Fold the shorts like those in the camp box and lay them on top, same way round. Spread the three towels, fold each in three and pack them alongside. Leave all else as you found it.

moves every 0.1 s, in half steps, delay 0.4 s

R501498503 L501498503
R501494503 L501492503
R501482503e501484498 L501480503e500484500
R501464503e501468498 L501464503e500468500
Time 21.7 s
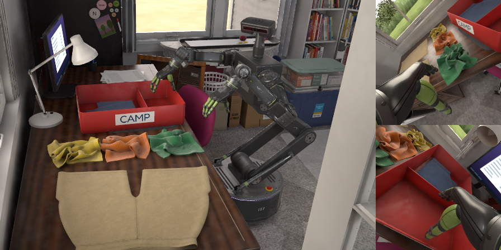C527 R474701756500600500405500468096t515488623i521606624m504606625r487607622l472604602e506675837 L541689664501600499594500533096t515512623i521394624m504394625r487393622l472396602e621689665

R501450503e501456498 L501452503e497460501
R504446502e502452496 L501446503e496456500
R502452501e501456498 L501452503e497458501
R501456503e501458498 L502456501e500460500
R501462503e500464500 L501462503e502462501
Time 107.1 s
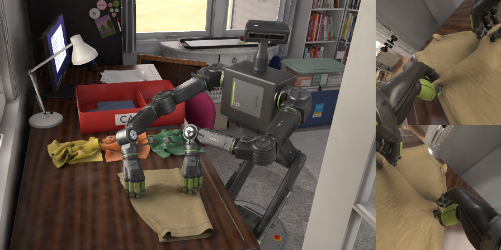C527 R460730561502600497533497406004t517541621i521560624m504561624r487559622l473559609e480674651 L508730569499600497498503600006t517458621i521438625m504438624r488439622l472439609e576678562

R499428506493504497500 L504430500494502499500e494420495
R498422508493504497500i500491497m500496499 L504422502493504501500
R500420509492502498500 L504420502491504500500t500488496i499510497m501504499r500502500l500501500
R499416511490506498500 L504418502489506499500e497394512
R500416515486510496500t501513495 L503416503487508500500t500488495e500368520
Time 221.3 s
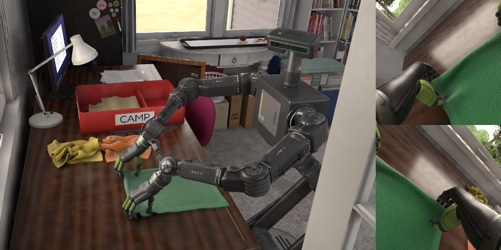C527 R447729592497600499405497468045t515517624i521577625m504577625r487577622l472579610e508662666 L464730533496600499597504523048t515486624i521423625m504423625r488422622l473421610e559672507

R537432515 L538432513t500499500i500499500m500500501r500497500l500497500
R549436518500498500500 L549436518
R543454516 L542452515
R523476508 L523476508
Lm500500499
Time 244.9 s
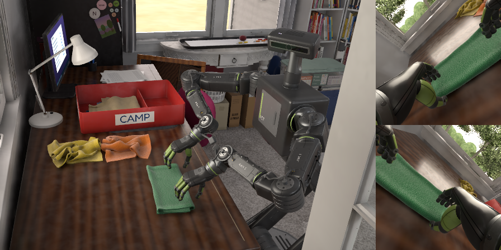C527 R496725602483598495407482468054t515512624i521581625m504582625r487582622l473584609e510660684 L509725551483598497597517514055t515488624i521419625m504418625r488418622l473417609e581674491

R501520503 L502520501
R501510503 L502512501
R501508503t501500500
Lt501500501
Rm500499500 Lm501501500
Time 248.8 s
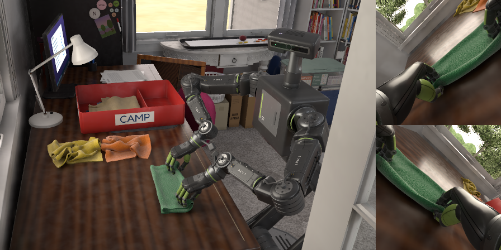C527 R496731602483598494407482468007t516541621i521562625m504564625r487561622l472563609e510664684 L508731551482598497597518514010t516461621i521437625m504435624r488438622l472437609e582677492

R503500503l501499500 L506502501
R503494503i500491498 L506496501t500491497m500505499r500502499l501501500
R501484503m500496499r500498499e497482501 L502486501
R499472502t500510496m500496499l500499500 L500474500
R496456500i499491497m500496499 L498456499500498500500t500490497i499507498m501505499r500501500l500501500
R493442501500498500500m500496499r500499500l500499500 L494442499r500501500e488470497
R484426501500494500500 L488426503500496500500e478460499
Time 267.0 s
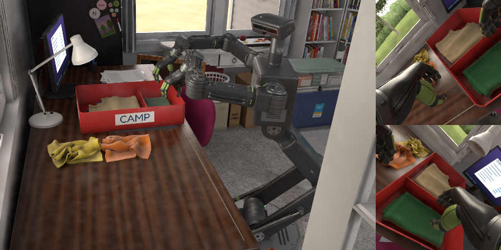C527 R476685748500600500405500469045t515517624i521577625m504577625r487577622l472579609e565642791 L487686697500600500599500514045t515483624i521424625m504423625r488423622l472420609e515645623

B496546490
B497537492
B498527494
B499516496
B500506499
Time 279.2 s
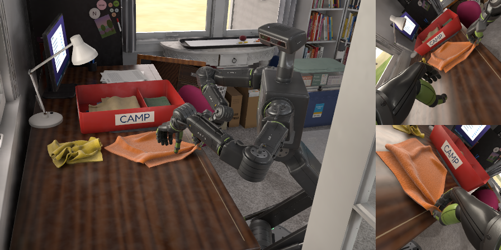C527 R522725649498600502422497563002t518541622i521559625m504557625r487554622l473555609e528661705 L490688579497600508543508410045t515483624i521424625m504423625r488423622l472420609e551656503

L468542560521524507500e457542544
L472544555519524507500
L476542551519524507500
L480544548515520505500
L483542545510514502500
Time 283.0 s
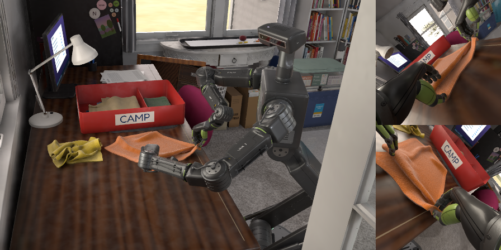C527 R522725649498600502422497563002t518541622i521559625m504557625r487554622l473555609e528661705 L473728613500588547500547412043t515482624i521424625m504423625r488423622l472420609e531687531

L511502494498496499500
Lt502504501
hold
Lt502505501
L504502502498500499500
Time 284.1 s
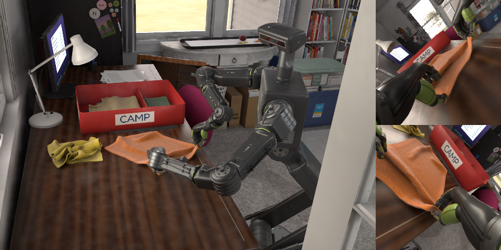C527 R522724649498600502422497563002t518541622i521559625m504557625r487554622l473555609e528661705 L479729607496593536509536407044t515482625i521424625m504423625r488423622l472420609e537681521

L507510503470498497500
L507510503473500496500
L504506502484500497500
L502504501494500499500
L503502499t500502500
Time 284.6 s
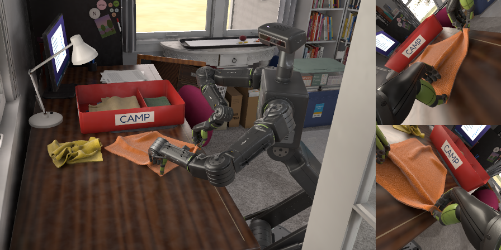C527 R522725649498600502422497563002t518541622i521559625m504557625r487554622l473555609e528661705 L480731606498599510512510401046t515484624i521424625m504423625r488423622l472420609e531674523

hold
hold
Lt500497500i500505500m500505500r500505500l500505500
Lt500495500
hold
hold
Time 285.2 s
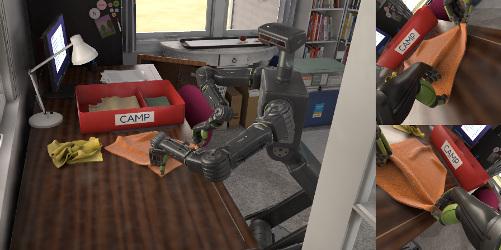C527 R522725649498600502422497563002t518541622i521559625m504557625r487554622l473555609e528661704 L481731606499600503512503401046t515485624i521424625m504423625r488423622l472420609e529672525

L502502501t500499500r500502500l500502500
Lt500494499i500504499m500502499r500506500l500506500
Lt501487498i500507499m500504499
Lt501483497i499510498m500505499l500505500
Lt501486497i499508498m500505499r500503500l501503500
Lt501490498i499508499m500505500r500504500l501504500
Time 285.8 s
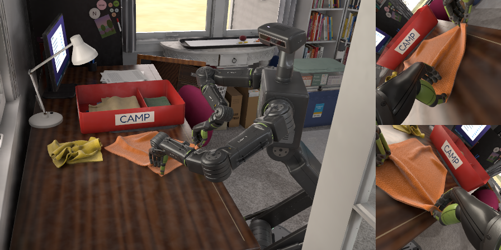C527 R522725649498600502422497563002t518541622i521559625m504557625r487554622l473555609e528661704 L481731606499600503512503401039t515482624i521428625m504428625r488428622l472426609e529672525

L502500501t500494499m500505500r500504500l500504500
L502500501t500495500i500505500m500504500r500504500l500504500
Lt500496499i500505499m500505499r500504500l500504500
Lt500496499i500505499m500505499r500505500l500504500
L502502501t500496499i500505499m500505500l500504500
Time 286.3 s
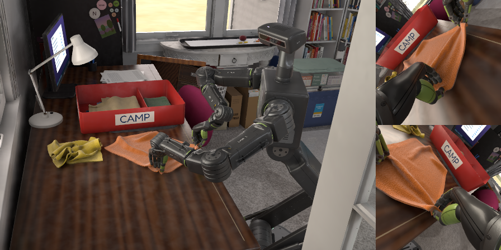C527 R522725649498600502422498563002t518541622i521559625m504557625r487554622l473555609e528661705 L481732606500600503512503401014t516465621i520438623m504434624r488435622l473433609e529673525

Lt500496499r500504500l500503500
Li500504499m500503500l500503500
Lt500495499i500505499m500503500r500503500
Lt500494499l500502500
Li500506498m500504499r500502500l500502500
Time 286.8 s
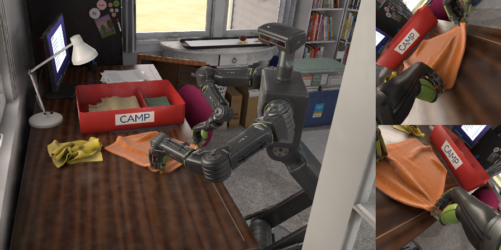C527 R522725649498600502422497563002t518541622i521559625m504557625r487554622l473555609e528661705 L481732606499600503512503401002t516460621i520444624m504441624r488442622l472440609e529673525

Lt500493498i500507498m500504499r500502500l500503500
L503500499t500493497m500504499r500503500
L503490499t500492497
L502478501i500508498m500503500l500501500
L501468503l500501500
L501468503t500492497m500503499r500501500
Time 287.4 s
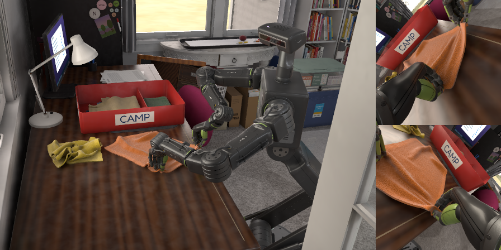C527 R522725649498600502422497563002t518541622i521559625m504557625r487554622l473555609e528661704 L481732606499600503512503401000t517459622i521444624m504444624r488446622l472444609e529673525

L502480501t500493498i499506498m500503499r500502500l500502500
Lt501493498
Lm500504499
Lt501493498i499507498r500501500l501502500
Lt501492497
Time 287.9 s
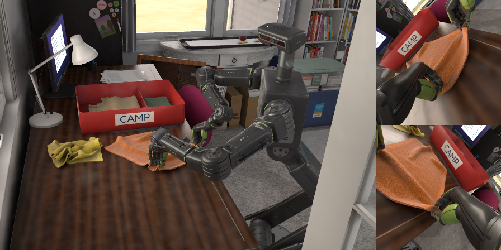C527 R522725649498600502422497563002t518541622i521559625m504557625r487554622l473555609e528661705 L481726606500600503512503401000t516456621i521448624m504445624r488449622l472446609e529670524

Li500508497m501504498r500501500
L503498503t501491497m501505498r500502500l500501500
hold
Li499508497
Ll500501500
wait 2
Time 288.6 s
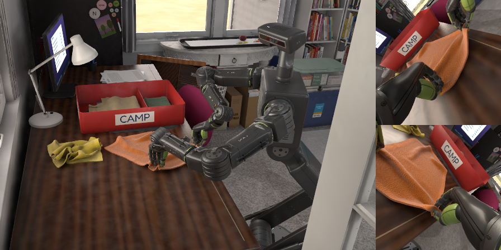C527 R522725649498600502422497563002t518541622i521559625m504557625r487554622l473555609e528661705 L481726606500600503512503401000t516456622i521448625m504446625r488452622l472450610e529670524

L510502493497500501500i499509497
L516510485496500500500
L521514479
L521512479t501490496m500505498e516496481
L517508488t501496498i500503498m500501499r499496500l499496500
L507502494t500508501i500490501m500493500r499486501l499490501
Lt499516502i500487501m500488500r500484500l499482501
Lt499517503i500488501m500487501r501489500l500487500
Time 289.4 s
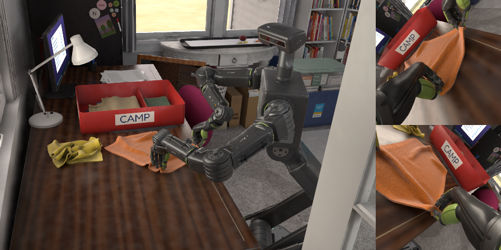C527 R522725649498600502422498563002t518541622i521559625m504557625r487554622l473555609e528661705 L484728602500600501512501401000t516456622i521448625m504446625r488452622l472450610e532670521

Li500492499m500492500r501492499l501494499
Lt500504500m500497500l501495499
Lt500501500
hold
hold
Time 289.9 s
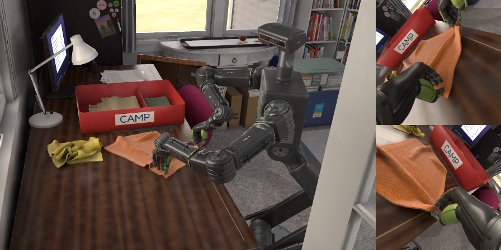C527 R522725649498600502422498563002t518541622i521559625m504557625r487554622l473555609e528661705 L485729601500600501512501401021t515471624i521436626m504434626r488437622l472434610e533670520

L501496503t500506500i500494500m500494500r500494500l500494500
L503492503t500512500i500488500m500488500r500489500l500489500
L502490505r500489500l500489500
L500488509m500493500r500492500
L499486513
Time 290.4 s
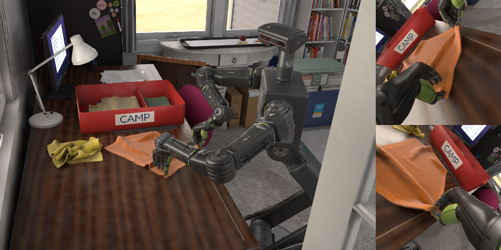C527 R522725649498600502422497563002t518541622i521559625m504557625r487554622l473555609e528661705 L485729601500600501512501401027t515474625i521432625m504432625r488432622l472429609e533670520

L499490513
L499494511
hold
hold
hold
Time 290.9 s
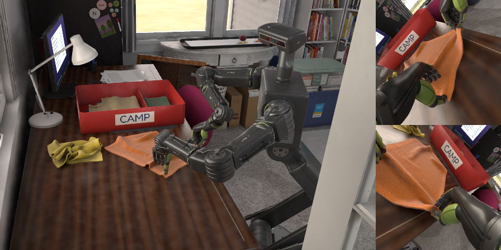C527 R522725649498600502422497563002t518541622i521559625m504557625r487554622l473555609e528661705 L485727603500600501512501401049t515485625i521421625m504421625r488420622l472419609e532669521

L502508501500496500500
L503518503500492500500
L505524504500490500500
L505520504502492501500
L503512503
L502506501500498500500
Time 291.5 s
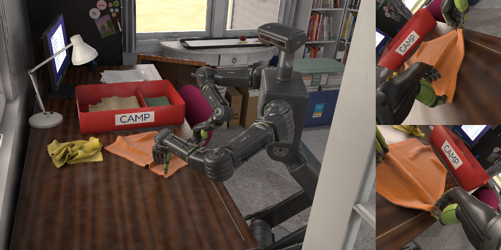C527 R522725649498600502422497563002t518541622i521559625m504557625r487554622l473555609e528661705 L485728604500600501513501401049t515486625i521421625m504421625r488420622l472418609e531670522

Lt501499500
Li500499501
Lt501494500i500504501m500504500r500505500l500504500
Lt501492500i500503500m500502500r500506500l500506500
Lt501486498i500507499m500503499
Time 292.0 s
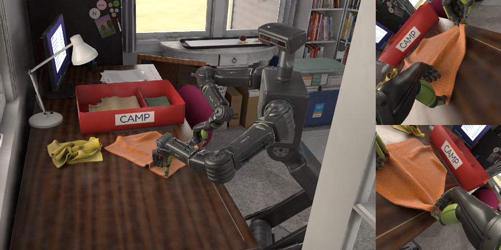C527 R522725649498600502422497563002t518541622i521559625m504557625r487554622l473555609e528661705 L485731604499600502519502402050t514486624i521421625m504421625r488420622l472418609e532671522

Lt502480497i499509498m500505499r500504500l500504500
Li499509499m500505499r500504500l500503500
Lt501488498i500507499m500505500r500504500l500504500
Lt500493498i500507499m500506500r500505500l500505500
Lt500494499i500507499m500505500r500505500l500505500
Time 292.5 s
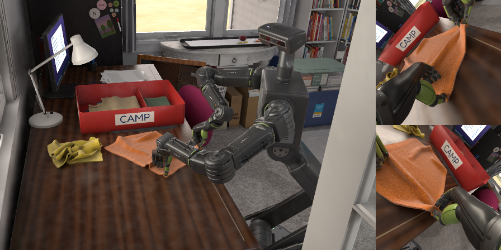C527 R522725649498600502422497563002t518541622i521559625m504557625r487554622l473555609e528661705 L485731604499600502519502402039t515479624i521426625m504424625r488426622l472424609e532671522

Lt500495499i500506499m500505500r500505500l500505500
Li500505500m500504500r500504500l500504500
Lt500496499i500505499m500504500r500504500l500504500
Li500505499r500503500l501503500
Lt500496499i500505499m500503500r500503500l501503500
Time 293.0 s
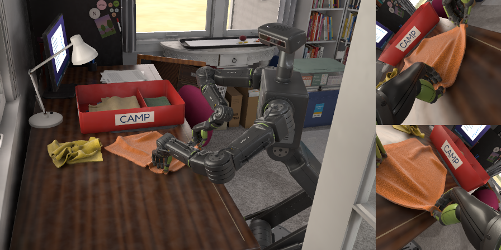C527 R522725649498600502423497563002t518541622i521559625m504557625r487554622l473555609e528661705 L485732605499600502519502402013t516462621i521435624m504432624r488433622l472431610e532671522

Lm500503500r500503500l500503500
Li499504500m500503500
Lt500497499i499504499r500502500l500502500
Lt500496499i500505499m500503500r500502500
Li500505499l500502500
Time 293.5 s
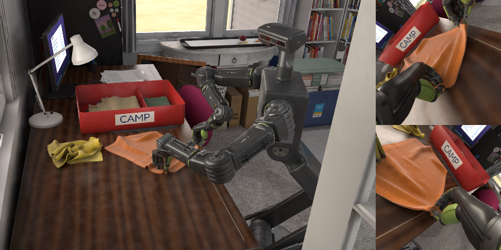C527 R522725649498600502422497563002t518541622i521559625m504557625r487554622l473555609e528661705 L485732605499600502519502402005t516458620i521439624m504437624r488438622l473436610e532672522

L501504498t501495499r500502500
Li500506499m500503500l500502500
Lt500494498m500503499r500502500
R502498501502498501500 L503498497i499506498l500502500
R502496501 L503492497t500493498i499507498m500503499r500502500
R502492501501496503500e497484497 L503478497502500501500
R504488502501494503500e496472494 L503464499
R504484502501494503500e496468494 L502456501504500502500t501492497m500503499r500501500l500501500
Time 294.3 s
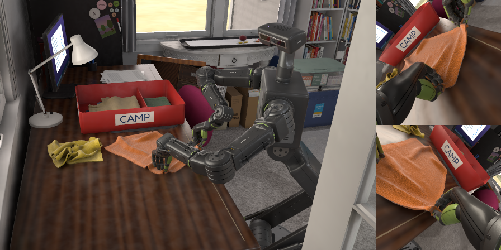C527 R522725649498600502422497563002t518541622i521559625m504557625r487554622l473555609e528661704 L485731605500600502519502402002t516458621i521441625m504440624r488443622l472441610e532671522

R502480501501494503500e496466498 L502450501504500502500i500508497
R501474503502492505500e497466501 L503444499506494501500
R498464504504486506500e500468504 L500438500508490502500e506488492
R490446507505482509500e505450509 L498432499510486502500e509476485
R484430510506482511500e510412511 L496422498512486503500e513468482
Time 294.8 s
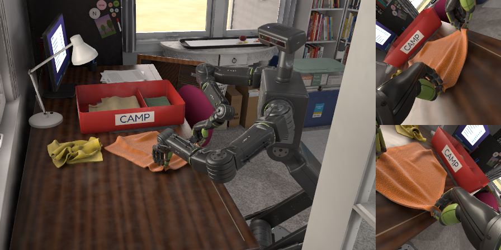C527 R522722649496600503420495559002t518541622i521559625m504557625r487554622l473555609e527656703 L485724604499600505519505402001t516457621i521441625m504441624r488444622l472442610e533669520

R479416512506482511500e522376510 L496414498511486505500m500503499e512470484
R475406515507480510500e539364516 L495410497511484505500l500501500e511472485
R473398516505480509500e551384533 L492406498512484503500r500501500
R470396517504482511500 L491404500512484503500
R470398517504482511500 L493404501510486502500
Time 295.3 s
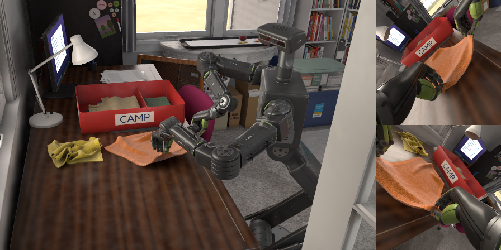C527 R517706651486599506412485546002t518542622i521560625m504557625r487554622l473555609e530635705 L484704604495599514530515406001t516457621i521441625m504442624r488445622l472443609e536662515

R471402515506480511500 L494406499509486504500
R472406513503480512500e552462549 L494408499510484507500
R472408513501482512500e547480551 L496410500510482507500
R472408513500482513500 L496410500510480507500
R472410513500482513500 L495410502509480509500
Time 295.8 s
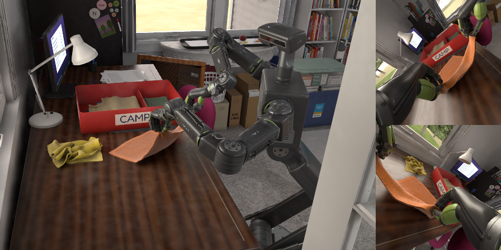C527 R510682655477597507408476530002t518542622i521560625m504557625r487554622l473555609e541616714 L481681604490597522542524412000t516457621i521441625m504442624r488446622l472444609e538656513

R469410514500482513500 L497408503509482509500
R469408514500482513500 L496408505509482509500e494466508
R469408514500480513500 L496406505509480509500e493462510
R467406513500480513500 L497406503509480509500e491462514
R466406515500482513500 L496406505509482509500
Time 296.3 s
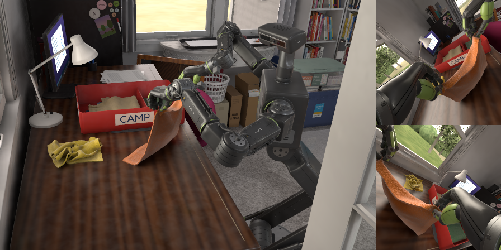C527 R500655658464593503407464512002t519542622i521560625m504557625r487554622l473555609e555610729 L478655604477593528555536425000t515457621i521441625m504442624r488446622l472444609e538647512

R465406513500482513500e520498514 L496406505509482509500
R464404512500482513500e515496509 L496404505509480509500
R465406513499482513500e509496504 L496406505509482509500
R473424512499486511500e505498503 L497424505508486506500
R481444509500490509500 L498444504505488504500
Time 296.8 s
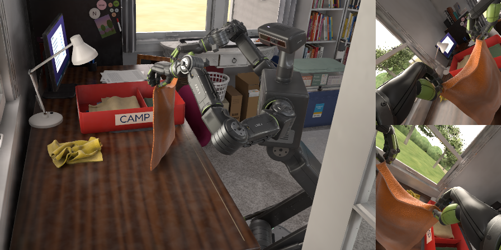C527 R490630661454589497412454495001t519542622i521560625m504557625r487554622l473555609e563609735 L476630604465588531564547439000t515457621i521441625m504442624r488446622l472444609e536637516

R489470504500494504500 L501470503
L502488501
hold
hold
hold
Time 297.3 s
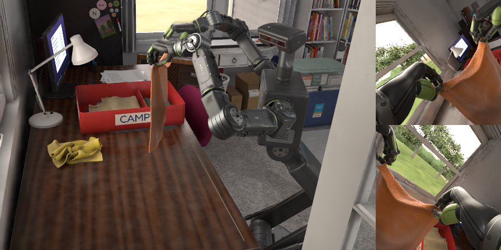C527 R482612664448585491416447485001t519542622i521560625m504557625r487554622l473555609e564609735 L474612605457585531569553450000t515457621i521441625m504442624r488446622l472444609e533629521

hold
R504498502
hold
R504498500
hold
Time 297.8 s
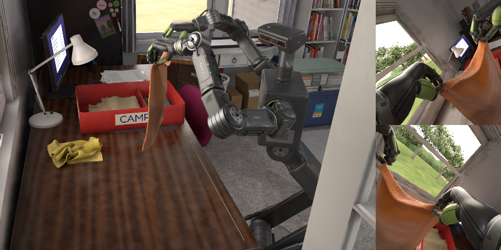C527 R482612663448585491416447485001t519542622i521560625m504557625r487554622l473555609e564609735 L474612605457585531569553450000t515457621i521441625m504442624r488446622l472444609e533629521

hold
hold
hold
hold
hold
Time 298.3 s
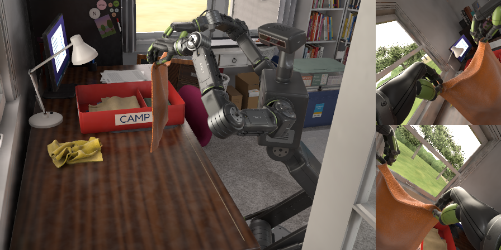C527 R483612663448585491416447486001t519542622i521560625m504557625r487554622l473555609e564609735 L474612605457585531568553450000t515457621i521441625m504442624r488446622l472444609e533629521

hold
hold
hold
hold
hold
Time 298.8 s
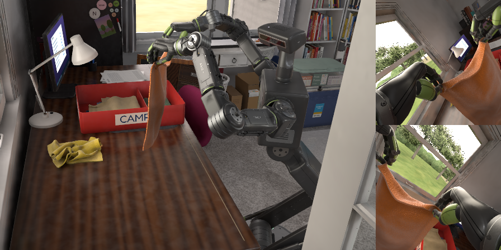C527 R483612663448585491416447486001t519542622i521560625m504557625r487554622l473555609e564609735 L474612605457585531569553450000t515457621i521441625m504442624r488446622l472444609e533629521

hold
hold
hold
hold
hold
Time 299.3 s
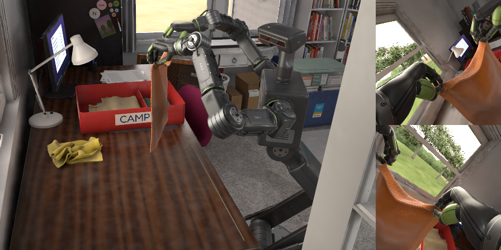C527 R483612663448585491416447486001t519542622i521560625m504557625r487554622l473555609e564609735 L474612605457585531569553450000t515457621i521441625m504442624r488446622l472444609e533629521

hold
hold
hold
hold
B500501505
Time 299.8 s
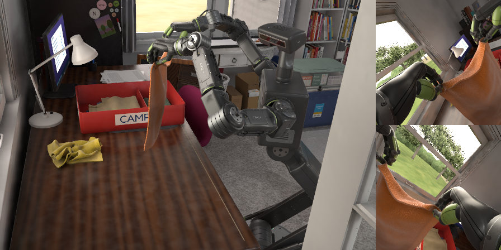C527 R483612663448585491416447485001t519542622i521560625m504557625r487554622l473555609e564609735 L474612605457585531568553450000t515457621i521441625m504442624r488446622l472444609e533629521

B499503517
B498506533
B496510547
B495512559
B495513566
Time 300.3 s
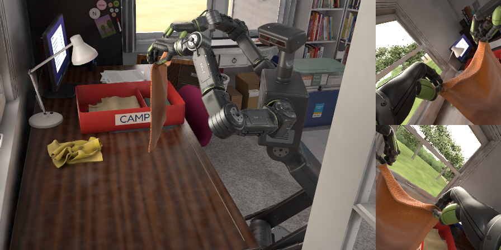C527 R482612661448585490417447484001t519542622i521560625m504557625r487554622l473555609e562609734 L475612603456585530570553451000t515457621i521441625m504442624r488446622l472444609e535629519

B495514570
B495514568
B495512562
B496510552
B497508540
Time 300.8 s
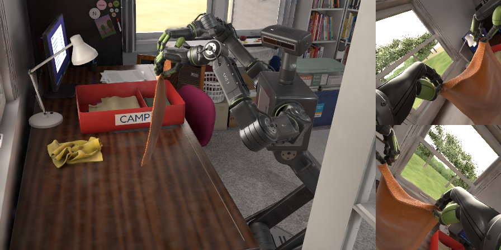C527 R479612626451585479422447466001t519542622i521560625m504557625r487554622l473555609e541609715 L485612567451585520578553468000t515457621i521441625m504441624r488446622l472444609e563629500

B498505524
B499501509
hold
hold
hold
